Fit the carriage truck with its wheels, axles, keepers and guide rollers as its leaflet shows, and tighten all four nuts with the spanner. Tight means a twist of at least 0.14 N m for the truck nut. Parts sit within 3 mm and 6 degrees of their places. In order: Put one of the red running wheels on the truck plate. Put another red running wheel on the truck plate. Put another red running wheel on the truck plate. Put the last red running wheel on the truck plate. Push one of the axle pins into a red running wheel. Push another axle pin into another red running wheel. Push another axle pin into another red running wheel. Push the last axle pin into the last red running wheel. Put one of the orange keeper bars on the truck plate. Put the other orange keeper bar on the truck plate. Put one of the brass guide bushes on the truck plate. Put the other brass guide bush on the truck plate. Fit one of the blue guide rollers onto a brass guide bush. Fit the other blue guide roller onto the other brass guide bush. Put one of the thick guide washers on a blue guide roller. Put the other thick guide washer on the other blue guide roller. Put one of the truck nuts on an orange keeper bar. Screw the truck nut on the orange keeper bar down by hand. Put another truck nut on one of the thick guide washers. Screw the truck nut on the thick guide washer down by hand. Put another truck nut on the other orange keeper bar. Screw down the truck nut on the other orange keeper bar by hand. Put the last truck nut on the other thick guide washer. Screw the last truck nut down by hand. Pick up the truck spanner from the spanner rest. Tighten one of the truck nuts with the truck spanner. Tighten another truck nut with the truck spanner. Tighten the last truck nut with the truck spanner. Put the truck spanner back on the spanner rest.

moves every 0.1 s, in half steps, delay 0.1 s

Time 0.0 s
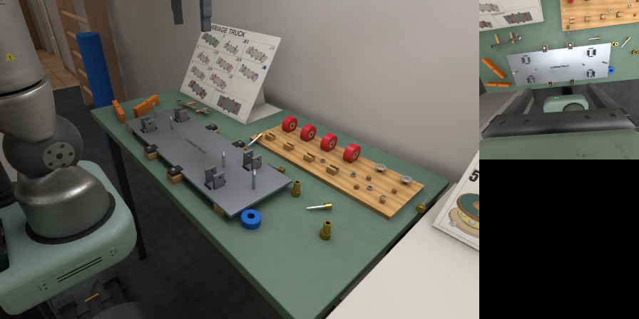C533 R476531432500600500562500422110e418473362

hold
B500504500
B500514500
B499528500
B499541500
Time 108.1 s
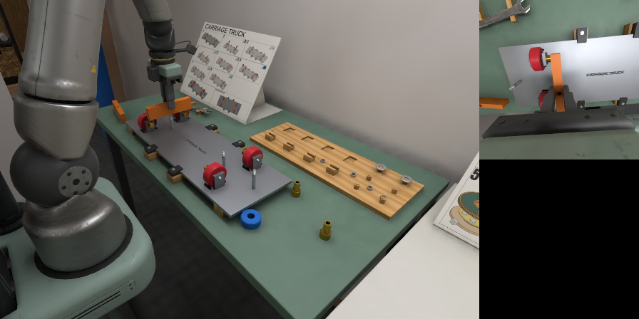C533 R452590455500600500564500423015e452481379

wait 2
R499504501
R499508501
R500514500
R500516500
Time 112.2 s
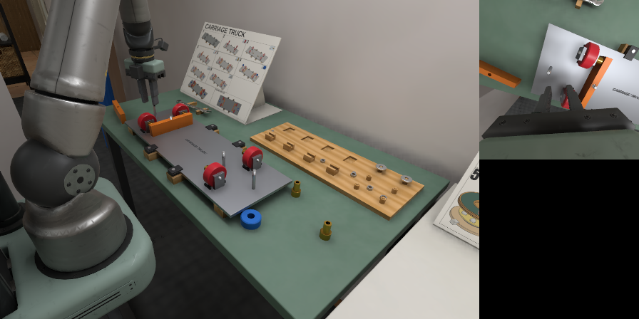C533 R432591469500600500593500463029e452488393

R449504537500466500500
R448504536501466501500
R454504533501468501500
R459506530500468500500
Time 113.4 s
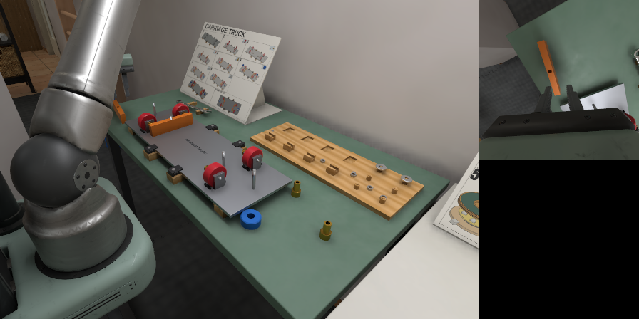C533 R401595491500600500591500541029e445508417

R472526520500478500500
R485530513501488501500
R494528506501496501500
R497518500
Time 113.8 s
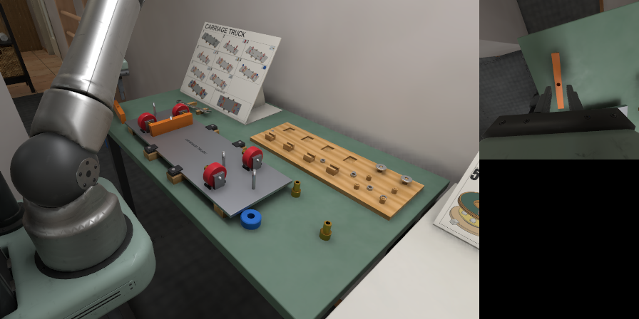C533 R396601494500600500586500551029e443513422

hold
R500500500
hold
hold
hold
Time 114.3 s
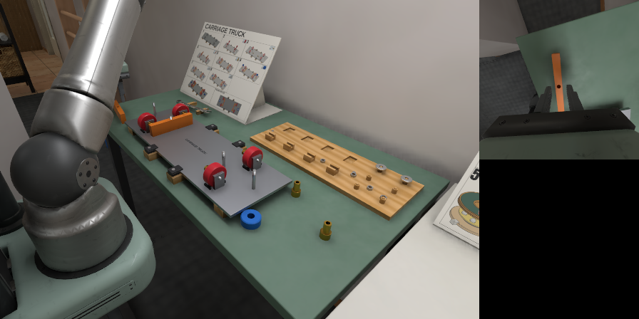C533 R396602494500600500586500551029e443513422

hold
R500510500
R499518499
R499524499
R500526500
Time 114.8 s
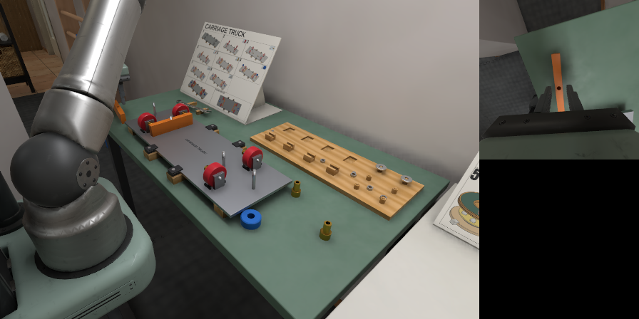C533 R396606494500600500586500551029e442514423

R500524500
R500520500
R501512499
hold
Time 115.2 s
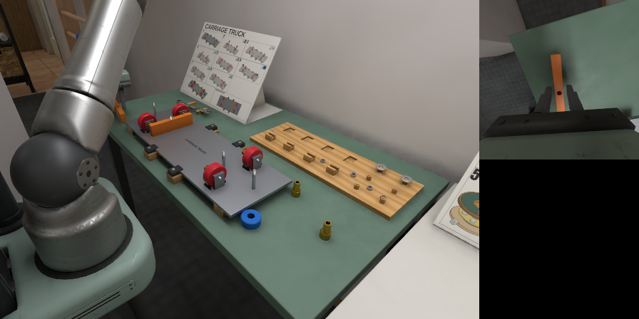C533 R396610494500600500586500551029e442516424

hold
R501500501500500500479
hold
R500500500
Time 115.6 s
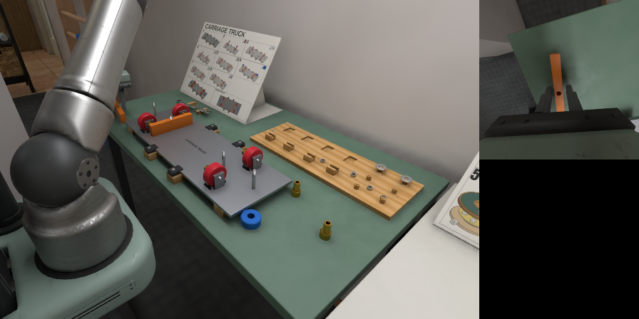C533 R396610494500600500586500551015e442516424

hold
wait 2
R501484499
R507468493500502500500
R524452479500510500500
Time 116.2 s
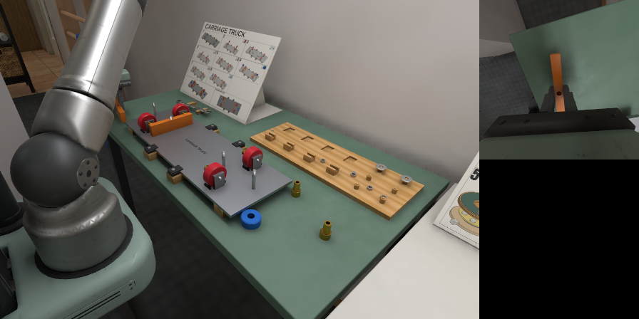C533 R397607493500600500587500550015e443514422

R539444463500518500500
R552438450500522500500e533440443
R557438444499526499500
R560444444497526500500
